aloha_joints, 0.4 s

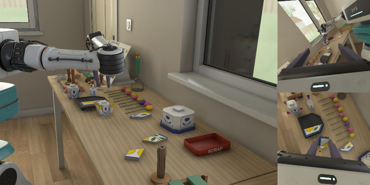R joints 65 90 -56 128 -98 73 30, 434 -363 159, 46 8 -89, 17 -99 0, 42. L joints 42 41 -12 87 -48 91 -82, 453 158 311, -12 -99 -7, -90 14 -40, 128. Torso joints 323. Base. Camera -767 -887 521, 92 26 -30, 28 -96 2
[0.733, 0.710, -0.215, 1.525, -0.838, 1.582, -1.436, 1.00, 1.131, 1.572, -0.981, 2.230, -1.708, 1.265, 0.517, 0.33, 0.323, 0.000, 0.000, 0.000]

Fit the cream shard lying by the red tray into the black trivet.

[0.733, 0.709, -0.215, 1.524, -0.838, 1.583, -1.437, 1.00, 1.199, 1.187, -1.062, 2.087, -1.826, 1.342, 0.471, 0.25, 0.323, 0.000, 0.000, 0.000]
